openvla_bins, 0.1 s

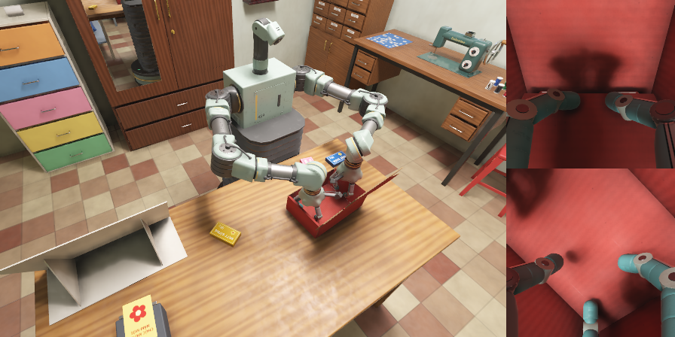R 230 151 1050, 17 54 82, -64 69 -32, 66, tips 0 -41 147, 35 21 146, -35 20 146. L 371 85 1096, 5 68 73, -91 -28 31, 37, tips 0 26 145, 21 -9 144, -26 -15 146. Base. Camera 876, 1 -70 -71

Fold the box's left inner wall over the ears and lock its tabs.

128 128 128 128 128 128 116 128 128 128 128 128 128 128 128 128 128 128 128 128 128 128 110 128 130 128 130 126 128 128 128 128 128 128 128
